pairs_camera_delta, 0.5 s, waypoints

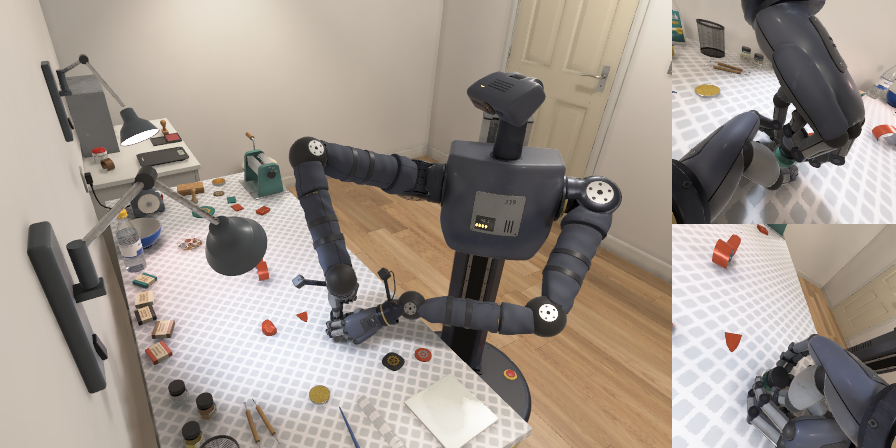R 3 239 1202, 0 85 52, 6 -52 85, 29, tips 15 23 124, 24 68 125, 7 67 125, -10 42 56, -22 41 51. L 2 270 1217, -56 20 80, 72 -36 60, 35, tips 15 -20 124, 23 -68 125, 6 -71 125, -10 -43 56, -22 -42 51. Camera 883, 0 -86 -52

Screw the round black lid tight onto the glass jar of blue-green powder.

R: position x=-2 y=+3 z=-2 rotation rx=-0.1 ry=+46.8 rz=+28.1 grip=-15 thumb thumb_x=+1 thumb_y=+10 thumb_z=-2 index index_x=-1 index_y=-5 index_z=-1 middle middle_x=-1 middle_y=-4 middle_z=-1 ring ring_x=+0 ring_y=+0 ring_z=+0 little little_x=+0 little_y=+0 little_z=+0 | L: position x=+0 y=+0 z=+0 rotation rx=+0.0 ry=+0.0 rz=-0.1 grip=-15 thumb thumb_x=+1 thumb_y=-10 thumb_z=-1 index index_x=-1 index_y=+5 index_z=-1 middle middle_x=+0 middle_y=+6 middle_z=-2 ring ring_x=+0 ring_y=+0 ring_z=+0 little little_x=+0 little_y=+0 little_z=+0
